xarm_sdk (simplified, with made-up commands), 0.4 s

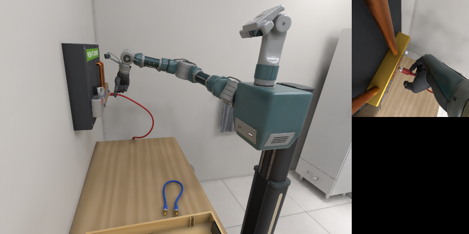R 599 -516 371, 31 40 -86, -1 -91 -42, 17, tips 15 24 124, 15 70 125, 6 44 74, -10 41 66, -22 39 59. Base. Camera 538 575 635, -25 -90 -34, -97 25 6
arm.set_servo_cartesian([599.5, -515.9, 370.9, -153.8, -15.9, -8.5])
arm.set_gripper_position(153)
arm.move_thumb(15.0, 24.3, 124.4)
arm.move_index(15.2, 69.5, 125.0)
arm.move_middle(6.2, 43.7, 74.3)
arm.move_ring(-9.8, 40.6, 66.3)
arm.move_little(-21.5, 39.4, 59.5)
base.move(0.0, 0.0, 0.0)

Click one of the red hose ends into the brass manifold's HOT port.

arm.set_servo_cartesian([599.5, -523.4, 371.0, -153.8, -17.0, -8.5])
arm.move_thumb(14.5, 24.6, 124.3)
arm.move_index(15.0, 69.1, 125.0)
arm.move_middle(6.0, 43.8, 74.5)
arm.move_ring(-9.8, 40.6, 66.4)
arm.move_little(-20.7, 38.7, 60.1)
